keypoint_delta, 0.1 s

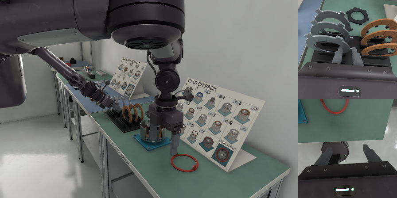R 56 332 528, 0 100 0, 58 0 -82, 88. L -164 426 1034, 64 64 41, 54 -1 -84, 26. Base. Camera 495, 1 33 94, 100 -3 0

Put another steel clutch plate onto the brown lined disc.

R500500500 L499479498486501522514499480 B500500500
